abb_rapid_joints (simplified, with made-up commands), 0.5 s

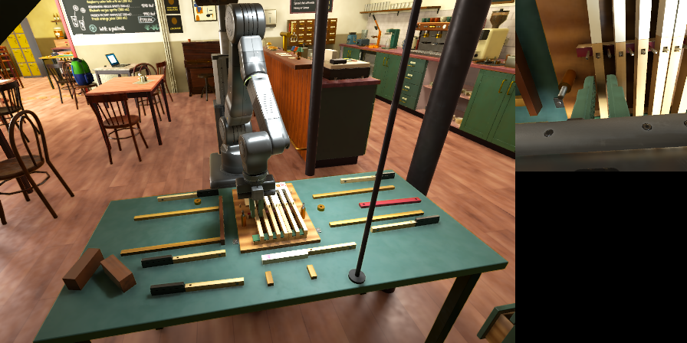R joints -12 33 103 0 44 12, 474 21 806, 0 0 -100, 0 100 0, 13. Torso joints 355. Base. Camera 1131 -67 1323, -86 13 -49, 16 99 -3
MoveAbsJ [-11.8,33.0,102.6,0.2,44.3,11.7], v10, fine, tool0;
g_MoveTo 13.2;
Set_torso [354.6];
Set_base [0.0,0.0,0.0];

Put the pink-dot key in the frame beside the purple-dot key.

MoveAbsJ [-15.6,32.0,94.0,0.2,54.0,-5.8], v150, fine, tool0;
g_MoveTo 24.2;
